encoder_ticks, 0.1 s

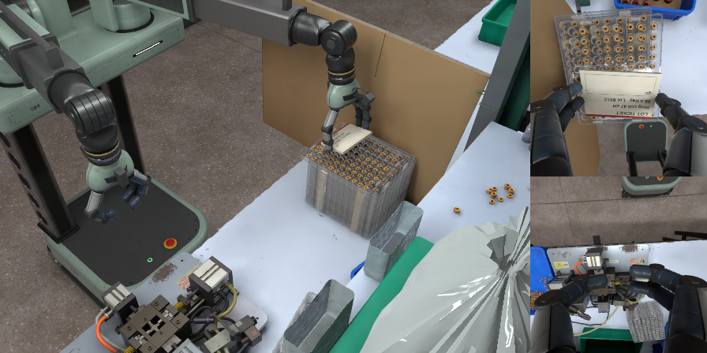R joints 12 98 140 0 -98 -102, 592 -282 272, 0 0 -100, 0 100 0, 26, tips 0 -22 129, 12 21 131, -12 21 130. L joints 6 93 255 1 -81 77, 770 239 229, 20 0 -98, -12 -99 -3, 101, tips 0 61 145, 12 -57 146, -12 -57 147. Torso joints 678. Camera 1249 -600 1034, -47 53 -71, 75 66 -1
2181,3164,140,2049,930,890,26,0,-22,129,12,21,131,-12,21,130,2114,3102,255,2059,1125,2926,101,0,61,145,12,-57,146,-12,-57,147,678

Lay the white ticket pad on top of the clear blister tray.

2181,3164,140,2049,930,890,27,0,-22,129,12,21,131,-12,21,130,2122,3096,261,2055,1139,2987,86,0,54,146,12,-52,147,-12,-53,148,678
